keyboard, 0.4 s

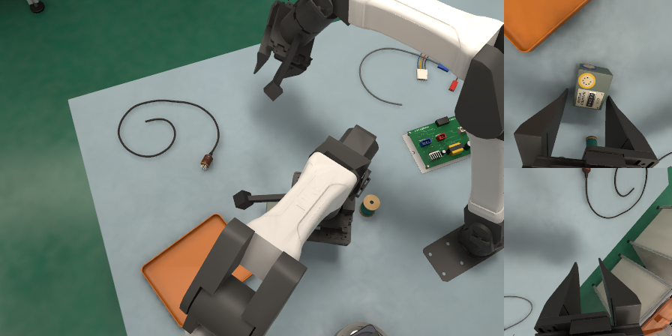R 35 766 515, -37 91 19, -89 -40 19, 36. L 81 869 278, 0 100 0, 11 0 99, 66. Camera 1691, 1 92 40, 100 -1 0

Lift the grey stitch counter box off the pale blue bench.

L> f2 x31
